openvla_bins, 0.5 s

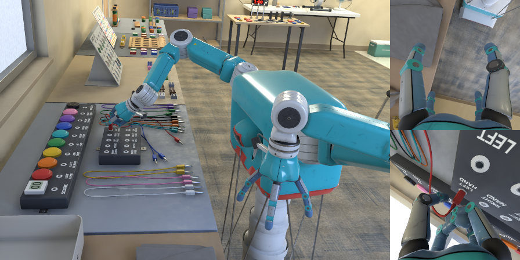R -343 -31 1602, -74 48 47, -32 37 -87, 26, tips 0 -24 122, -12 0 96, 0 15 123, 17 0 76. L 168 159 845, -6 91 41, 31 -38 87, 126, tips 0 73 123, 73 0 123, 0 -73 123, -73 0 123. Base. Camera 1506, 6 -91 -41

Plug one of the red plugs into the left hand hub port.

129 126 128 128 128 128 9 128 139 130 128 128 128 128 120 128 128 128 128 128 128 128 128 128 128 255 128 128 128 128 128 128 128 128 128 128 128 128 128 128 128
